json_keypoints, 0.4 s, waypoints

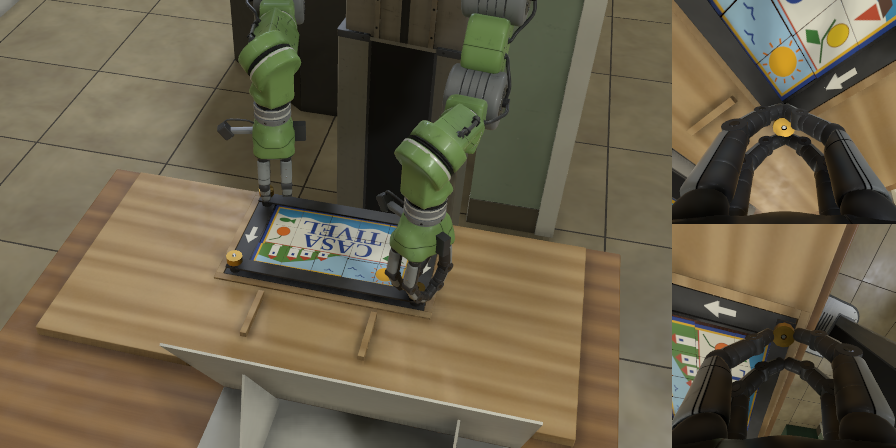R 343 -96 57, 0 0 -100, -91 -40 0, 19, tips 18 -17 146, 18 17 146, -18 6 142, -18 -6 142. L 484 199 55, 0 0 -100, -87 50 0, 0, tips 19 3 146, 18 -5 147, -18 -2 145, -18 5 146. Base. Camera 1394 403 1004, -70 -26 -66, -35 94 1
{"right": {"points": [343.4, -96.3, 176.8, 360.7, -88.4, 56.8, 325.3, -104.0, 56.9], "thumb": [18.2, -17.2, 146.2], "index": [18.4, 17.5, 146.1], "middle": [-18.4, 6.4, 142.5], "ring": [-18.4, -6.0, 142.4]}, "left": {"points": [483.9, 198.8, 175.0, 475.4, 203.5, 55.0, 492.8, 193.6, 55.0], "thumb": [18.7, 2.6, 146.1], "index": [18.4, -5.1, 146.8], "middle": [-18.4, -2.1, 144.7], "ring": [-18.4, 5.2, 145.9]}, "base": [0.0, 0.0, 0.000]}

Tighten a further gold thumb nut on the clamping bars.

{"right": {"points": [358.3, -97.1, 176.4, 369.1, -103.3, 56.5, 347.9, -91.8, 56.4], "thumb": [18.2, -10.3, 144.2], "index": [18.4, 7.5, 143.1], "middle": [-18.4, 8.4, 143.4], "ring": [-18.4, -7.4, 143.3]}, "left": {"points": [484.0, 198.5, 174.3, 482.9, 209.0, 54.3, 485.3, 188.9, 54.3], "thumb": [18.7, -6.9, 141.0], "index": [18.4, 11.8, 138.0], "middle": [-18.4, 10.1, 138.5], "ring": [-18.4, -9.6, 139.1]}, "base": [0.0, 0.2, 0.000]}
